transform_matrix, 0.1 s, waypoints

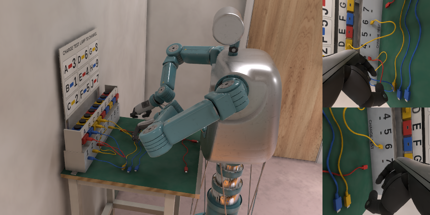R 479 -163 76, 25 -51 -82, 90 44 0, 10, tips 18 29 106, 18 65 108, 6 43 74. L 414 131 95, 24 52 -82, -90 43 0, 11, tips 18 -29 107, 17 -65 108, 6 -44 74. Base. Camera 155 1277 847, 13 -89 -43, -98 -17 5
right matrix: -0.360 0.898 0.254 0.479 0.737 0.441 -0.512 -0.163 -0.572 0.003 -0.820 0.076; gripper: 0.010; thumb: 0.018 0.029 0.106; index: 0.018 0.065 0.108; middle: 0.006 0.043 0.074
left matrix: -0.351 -0.904 0.245 0.414 -0.740 0.428 0.518 0.131 -0.573 0.001 -0.819 0.095; gripper: 0.011; thumb: 0.018 -0.029 0.107; index: 0.017 -0.065 0.108; middle: 0.006 -0.044 0.074
base: 0.000 0.000 0.000

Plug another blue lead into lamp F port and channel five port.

right matrix: -0.173 0.977 0.122 0.459 0.803 0.212 -0.558 -0.172 -0.571 0.002 -0.821 0.071; index: 0.017 0.066 0.108; middle: 0.006 0.043 0.073
left matrix: -0.169 -0.979 0.117 0.402 -0.803 0.205 0.560 0.132 -0.572 0.001 -0.820 0.063; gripper: 0.010; middle: 0.006 -0.043 0.074
